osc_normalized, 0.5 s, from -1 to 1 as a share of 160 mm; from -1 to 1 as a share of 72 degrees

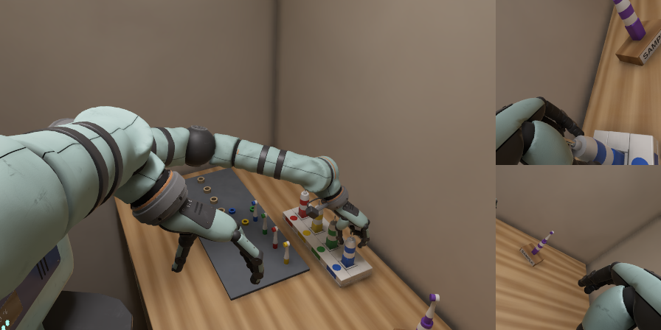R 340 35 1205, 0 0 -100, 100 0 0, 81, tips 13 -10 103, 18 89 104, 3 90 105. L 588 420 901, -1 0 -100, -99 17 1, 19, tips 13 -17 105, 13 -61 105, 5 -36 58. Base. Camera 423 -310 1586, -10 84 -54, 99 10 -2

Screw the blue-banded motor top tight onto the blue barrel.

[0.005, -0.004, -0.001, 0.000, 0.000, 0.000, -1.00, 0.000, 0.000, 0.000, 0.000, 0.000, 0.000, 0.000, 0.000, 0.000, 0.003, 0.003, 0.002, 0.002, 0.000, 0.728, 0.48, 0.000, 0.000, 0.000, 0.000, -0.007, 0.000, 0.000, 0.000, 0.008, 0.000, 0.000, 0.000]
